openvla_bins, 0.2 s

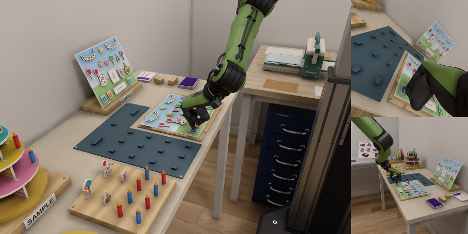R 58 28 931, 6 79 61, -86 -27 43, 0, tips 21 44 80, 18 45 124, 6 43 75, -10 40 66. Base. Camera 522, -1 -86 -51

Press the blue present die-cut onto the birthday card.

118 120 137 130 126 132 0 128 128 128 128 127 128 128 128 128 128 128 128 128 128 128
